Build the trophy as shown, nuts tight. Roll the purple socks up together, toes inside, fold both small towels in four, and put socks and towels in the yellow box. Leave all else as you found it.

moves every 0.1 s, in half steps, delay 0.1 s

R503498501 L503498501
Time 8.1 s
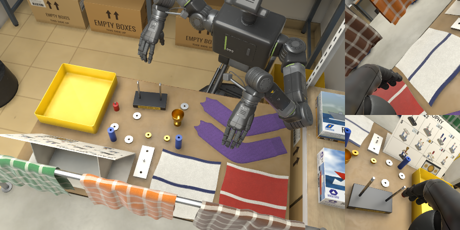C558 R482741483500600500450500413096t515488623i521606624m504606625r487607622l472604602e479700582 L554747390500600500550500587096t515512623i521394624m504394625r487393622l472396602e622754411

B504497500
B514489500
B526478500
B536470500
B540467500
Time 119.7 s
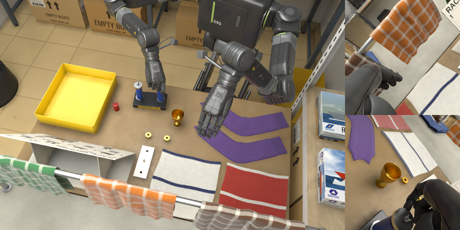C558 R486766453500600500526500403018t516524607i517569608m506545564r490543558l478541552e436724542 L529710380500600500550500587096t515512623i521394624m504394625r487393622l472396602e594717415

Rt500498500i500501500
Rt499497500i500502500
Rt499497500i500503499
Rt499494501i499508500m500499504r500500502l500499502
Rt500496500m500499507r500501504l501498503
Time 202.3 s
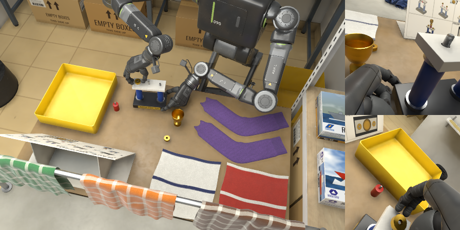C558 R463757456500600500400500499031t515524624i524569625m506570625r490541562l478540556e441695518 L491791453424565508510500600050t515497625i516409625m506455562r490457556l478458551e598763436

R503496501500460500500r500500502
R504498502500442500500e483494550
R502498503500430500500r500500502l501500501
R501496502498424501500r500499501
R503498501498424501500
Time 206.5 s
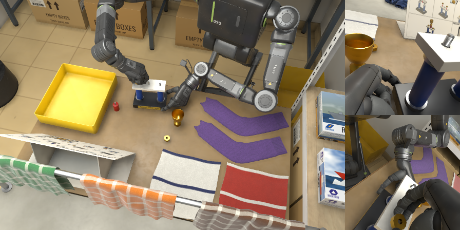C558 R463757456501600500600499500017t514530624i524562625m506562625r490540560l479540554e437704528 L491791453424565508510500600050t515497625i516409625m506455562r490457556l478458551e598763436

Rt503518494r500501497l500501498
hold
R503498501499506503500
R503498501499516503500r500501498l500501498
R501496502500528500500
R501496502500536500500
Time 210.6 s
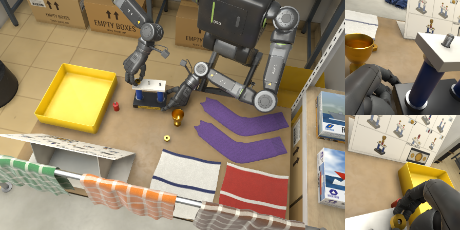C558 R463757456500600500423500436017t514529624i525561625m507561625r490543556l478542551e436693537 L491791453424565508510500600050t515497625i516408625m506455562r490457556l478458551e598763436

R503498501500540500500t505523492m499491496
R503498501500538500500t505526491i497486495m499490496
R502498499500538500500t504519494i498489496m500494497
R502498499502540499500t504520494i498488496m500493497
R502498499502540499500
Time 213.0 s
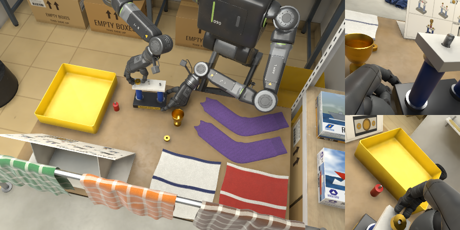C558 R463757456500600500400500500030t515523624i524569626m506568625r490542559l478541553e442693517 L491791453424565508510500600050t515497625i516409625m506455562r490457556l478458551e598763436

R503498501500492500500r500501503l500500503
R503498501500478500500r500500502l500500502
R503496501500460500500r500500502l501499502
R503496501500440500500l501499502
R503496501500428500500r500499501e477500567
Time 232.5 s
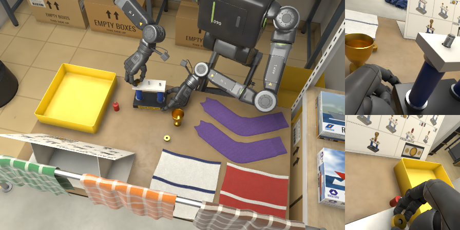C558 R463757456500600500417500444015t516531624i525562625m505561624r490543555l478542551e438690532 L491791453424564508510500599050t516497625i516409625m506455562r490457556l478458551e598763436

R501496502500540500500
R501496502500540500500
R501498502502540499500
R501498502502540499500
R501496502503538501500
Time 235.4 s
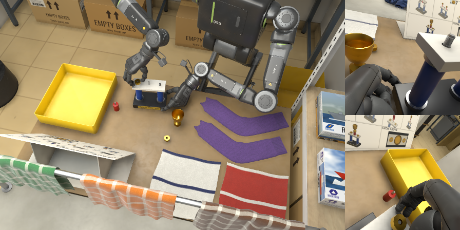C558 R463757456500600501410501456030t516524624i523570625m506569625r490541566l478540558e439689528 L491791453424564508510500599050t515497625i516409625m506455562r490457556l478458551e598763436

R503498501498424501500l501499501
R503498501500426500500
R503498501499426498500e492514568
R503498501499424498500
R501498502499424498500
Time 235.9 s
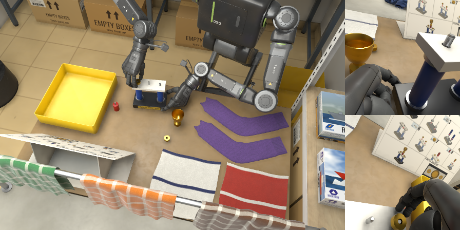C558 R463758456500600501455501411030t516524624i523570625m506569625r490541566l479539560e436692545 L491791453424564508510500599050t515497625i516409625m506455562r490457556l478458551e598763436

R501498502500424500500
R502496499500424500500
R502496499497424499500
R502496499497424499500e499508498
R503498501500424500500
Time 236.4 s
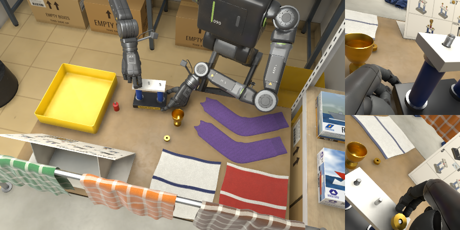C558 R463757456500600501518501402030t516524624i523570625m506569625r490541566l479539560e435695553 L491791453424564508510500599050t516497625i516409625m506455562r490457556l478458551e598763436

R504496500500422500500
R504498500500422500500
R503498501500424500500
R503498501500424500500e502510445
R503498501500424500500
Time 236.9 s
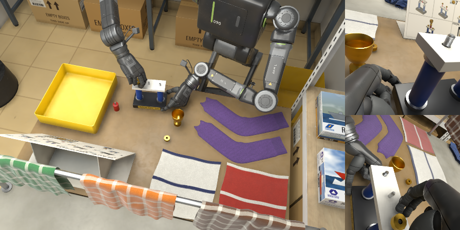C558 R463757456500600500574500433030t516524624i523570625m506569625r490541566l479539560e435699545 L491791453424564508510500599050t515497625i516409625m506455562r490457556l478458551e598763436

R503498501500422500500
R503498501500424500500e511502437
R503498501500438500500
R503496501500454500500
R504498502500476500500
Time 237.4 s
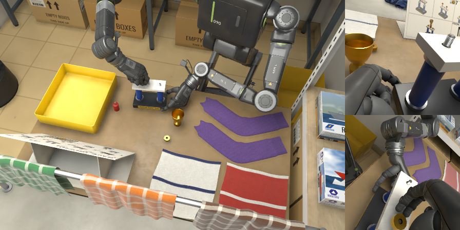C558 R463757456500600500599500489030t516524624i523570625m506569625r490541566l479539560e437700531 L491791453424564508510500599050t515497625i516409625m506455562r490457556l478458551e598763436

hold
hold
hold
Rt499503500i500498500m500497500
Rt499505500i500496500m500495500
Rt500505500i500496500
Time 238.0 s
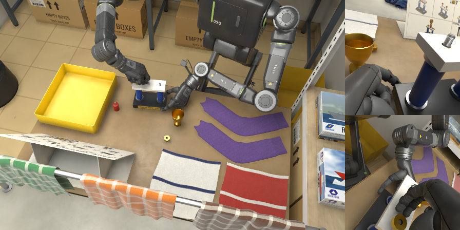C558 R463757456501600500600499500029t515525624i523569625m506569625r490541566l479539560e437700528 L491791453424564508510500599050t516497625i516409625m506455562r490457556l478458551e598763436

Rt500505500i500496500m501495500
Rt500499500i500495500m501495500
Rt500499500m500499500
Rt500502499i500500499m500499499
Rt501516496i499496498m499494497r500500499l500500498
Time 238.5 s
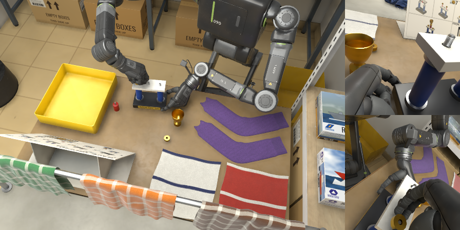C558 R463757456501600500600499500021t515527625i524563626m506563626r490541566l479539560e437700528 L491791453424564508510500599050t516497625i516409625m506455562r490457556l478458551e598763436

Rt502525492i499491497m499489495r500500497l500500497
Ri499490497m499489495l501500497
Ri499490497r499500497l501501497
Ri498490497m500489496r499500497
Rt503522492l500500498
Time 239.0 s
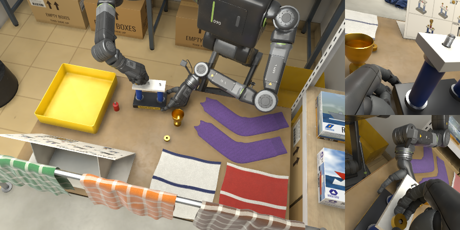C558 R463757456500600500600500500017t514531624i524563625m505562625r490540562l479539556e437700528 L491791453424564508510500599050t515497625i516409625m506455562r490457556l478458551e598763436

Rr500500497l500500498
hold
Rr500501497l500501498
R503496501500502500500
R503496501500510500500
R503498501500522500500r500501498l500501499
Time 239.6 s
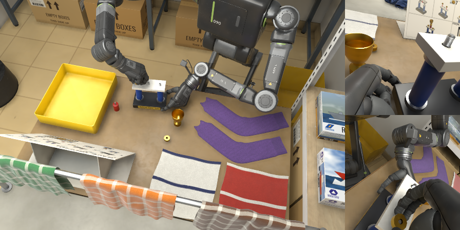C558 R463757456501600500600499499017t514531624i524563625m506562625r490541558l478540552e437700528 L491791453424564508510500599050t516497625i516409625m506455562r490457556l478458551e598763436

R503498501498532501500
R503496501498538501500
R503496501501540502500r500501499l500501499
R504498500500540500500e494490534
R503498501500538500500
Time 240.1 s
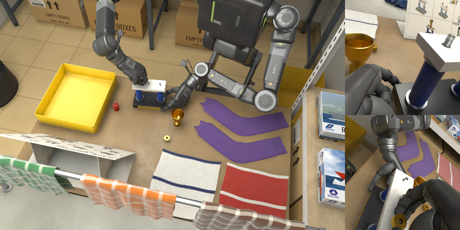C558 R463757456500600500596500470017t515531624i524563625m506562625r490542556l478542551e436700535 L491791453424564508510500599050t515497625i516408625m506455562r490457556l478458551e598763436

R503496501500538500500
R503498501500540500500
R503498501500540500500
R503498501498540501500
R503498501500538500500
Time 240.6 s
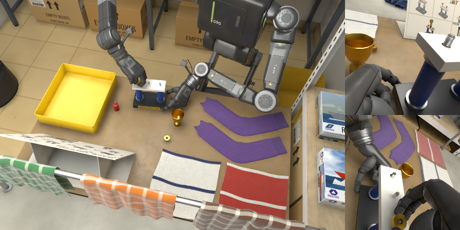C558 R463757456501600500580500440017t515531624i524563625m506562625r490543556l478542551e435699543 L491791453424564508510500599050t515497625i516408625m506455562r490457556l478458551e598763436

R503496501500538500500
R503498501500538500500
R503498501498540501500e503484524
R503498501501540502500
R503498501501540502500
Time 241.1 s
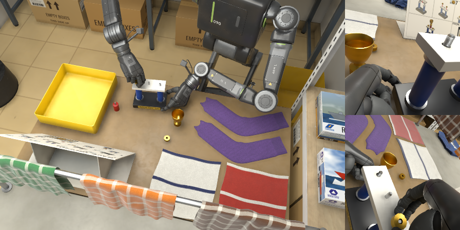C558 R463757456500600499556499417016t515531624i524563625m506562625r490543556l478542551e435697550 L491791453424564508510500599050t516497625i516408625m506455562r490457556l478458551e598763436

R503498501500540500500
R503498501500540500500
R503498501500540500500
R503498501501540502500
R503498501500540500500
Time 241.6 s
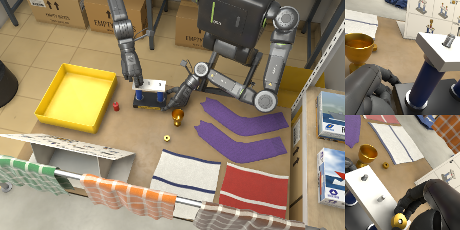C558 R463758456500600500525500403016t515531624i524563625m506562625r490543556l478542551e435694553 L491791453424564508510500599050t515497625i516409625m506455562r490457556l478458551e598764435

R502498499500538500500
R503498501500540500500e501488495
R503498501501540502500
R502498499500540500500
R502498499500540500500
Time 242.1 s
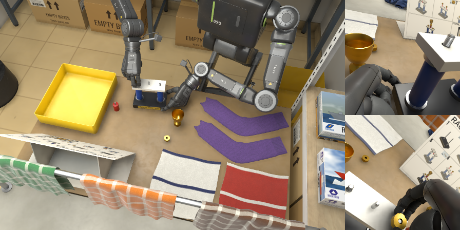C558 R463758456500600500491500400016t514531624i524563625m506562625r490543556l478542551e436692552 L491791453424564508510500599050t515497625i516408625m506455562r490457556l478458551e598763436

R502498499500540500500t503523492i498488496m500489495
R502498499500540500500t503521492i498489496m500490495
R502498499500540500500t504523492i498488496m500489495
R502496499500540500500t505525491i498488496m499488495e505486469
R503496501500540500500t505527490i498488496
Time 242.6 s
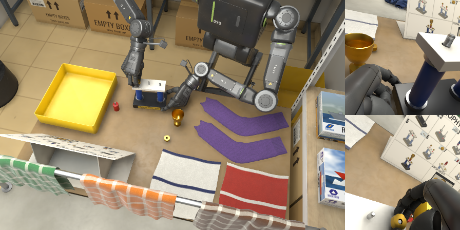C558 R463758456500600499458500409016t513531624i524562625m507562625r490543556l478542551e436691547 L491791453424564508510500599050t515497625i516408625m506455562r490457556l478458551e598763436

R503496501501540502500t506530488i497486495m499486494
R503498501501540502500t506531487i497485495m499486493
R502498499500540500500
R500498500500540500500t507531487
R501498502502540499500
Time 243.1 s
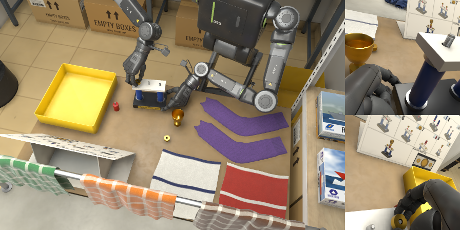C558 R463758456500600499430500429016t512531624i523562625m505561625r490543556l478542551e437689539 L491791453424564508510500599050t515497625i516408625m506455562r490457556l478458551e598763436

R501498502502540499500e512488458
R501498502501540502500
R503498501501540502500
R503498501500540500500
R501498502500540500500
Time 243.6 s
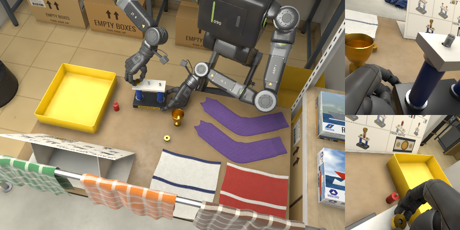C558 R463758456500600500410500456015t512531624i523562625m505561625r490543556l478542551e439687529 L491791453424564508510500599050t515497625i516409625m506455562r490457556l478458551e598763436

R501498502500540500500t510531487e515490463
R501498502502540499500
R503496501502540499500
R503498501501536502500
R503498501501528502500
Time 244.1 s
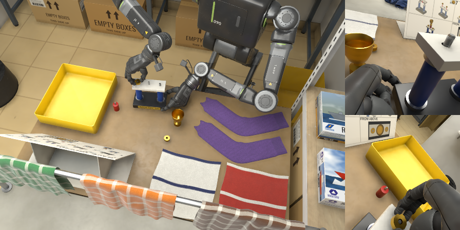C558 R463758456500600500401500488015t511531624i523561625m505561625r490543556l478542551e443686520 L491791453424564508510500599050t515497625i516409625m506455562r490457556l478458551e598763436

R501496502500520500500t512531486i498486494
hold
hold
Rt513531487i497485494
R502496499
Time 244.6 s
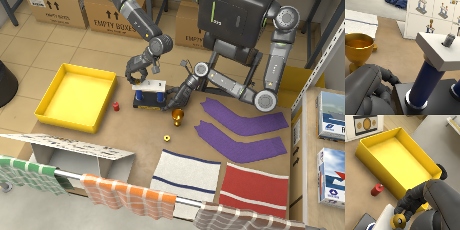C558 R463758456500600500400500500014t511532623i524562625m505560624r490543556l478542551e444686517 L491791453424564508510500599050t515497625i516408625m506455562r490457556l478458551e598763436

Rt510523492i497488496m501491497
Rt503508498i499496499m500497499
Rt499500500i500501500m500501500
Rt500499500m499502500
Rt500499500i500502500m500502500
Rt501499500i500502500m500502500
Rt502495500i500505500m500506500r500499502l500499501
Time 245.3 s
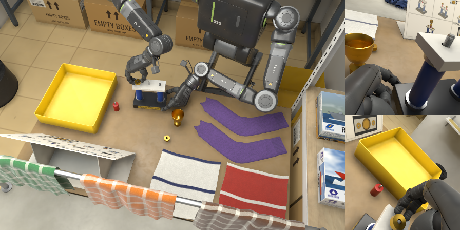C558 R463758456500600500400500500020t510528624i524564625m504562625r490543556l478542551e444686517 L491791453424564508510500599050t515497625i516409625m506455562r490457556l478458551e598763436

Rt504495500m501507500r500497503l501498504
Rt504496500r500498506l500499503
Rt502499500r500499504l501498505
R504498502500498500500t501501500r500500503l500500503
R504498502500486500500r500500502l500500503
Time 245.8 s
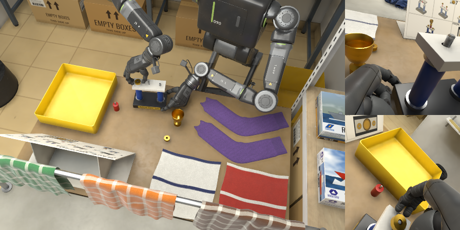C558 R463757456500600500400500500031t515523624i524569625m505570625r490540561l478540556e444686517 L491791453424564508510500599050t515497625i516409625m506455562r490457556l478458551e598763436

R503498501500470500500r500500502l500500502
R501498502500448500500m501500500r500500502
R501498502500434500500r500500502e478500560
R501498502500426500500r500500502l501500501
R503496501498426501500r500500502
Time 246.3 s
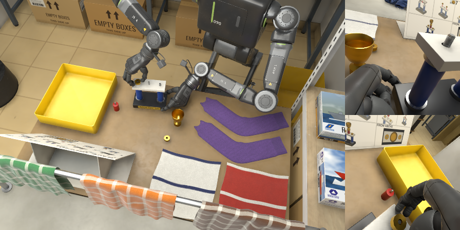C558 R463758456500600500407501463030t515524624i524569625m506570625r490540564l478540558e441686524 L491791453424564508510500599050t515497625i516408625m506455562r490457556l478458551e598763436

R503496501498424501500e481510577
R504496502500424500500l500499501
R503498501500424500500
R503498501500424500500
R503498501499424498500
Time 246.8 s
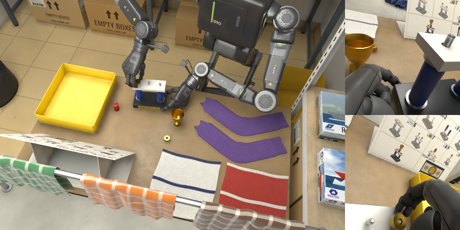C558 R463758456500600501449500414030t515524624i524569625m506570625r490540566l479539560e436689542 L491791453424564508510500599050t515497625i516409625m506455562r490457556l478458551e598763436

R503498501499424498500e496510551
R501498502499424498500
R501496502500424500500
R502496499500424500500
R502496499497424499500e496526498
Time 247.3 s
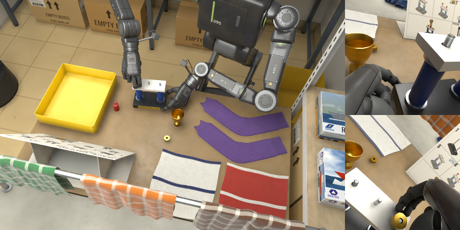C558 R463758456500600501512501401030t515524624i524569625m506570625r490540566l479539560e436692552 L491791453424564508510500599050t515497625i516408625m506455562r490457556l478458551e598763436

R502498499497424499500
R503498501500424500500
R504496500500422500500
R504498500500422500500
R503498501500424500500
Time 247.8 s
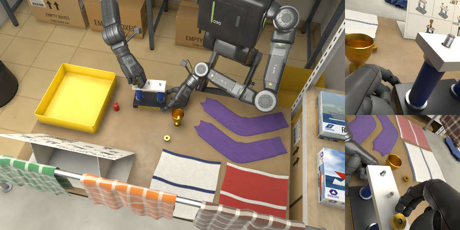C558 R463757456500600500570500428030t515524624i524569625m506570625r490540566l479539560e435698548 L491791453424564508510500599050t515497625i516409625m506455562r490457556l478458551e598763436

R503498501500424500500e505510441
R503498501500424500500
R503498501500426500500
R503498501500438500500e512500442
R503498501500454500500
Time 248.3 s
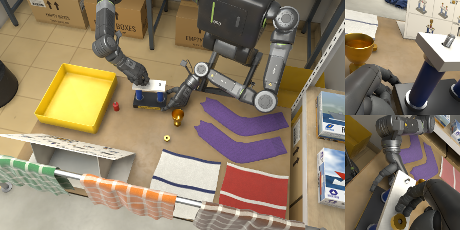C558 R463757456500600500599500485030t515524624i524569625m506570625r490540566l479539560e436701533 L491791453424564508510500599050t515497625i516409625m506455562r490457556l478458551e598764435

R503496501500476500500
hold
hold
R503498501499500503500
hold
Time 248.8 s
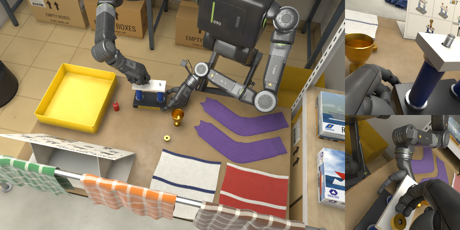C558 R463757456501600500600499500030t515524624i524569625m506570625r490540566l479539560e437701528 L491791453424564508510500599050t515497625i516409625m506455562r490457556l478458551e598764436

R503498501
Rt500504500i500496500m500496500
hold
Rt500504500
Rt500504500i500496500m500496500
